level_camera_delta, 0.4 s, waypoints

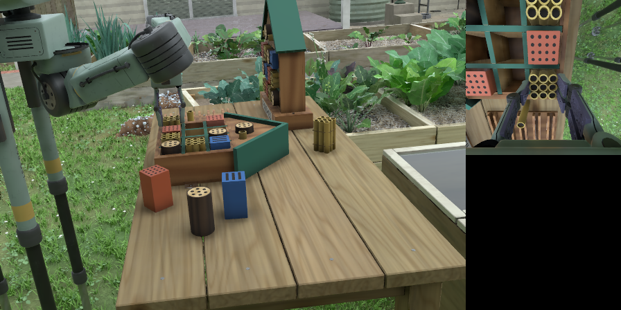R -201 398 1307, 0 100 0, -100 0 -10, 47. Base. Camera 505, -3 37 93, 100 7 0

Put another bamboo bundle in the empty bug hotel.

R500508500501500500491 B500500500
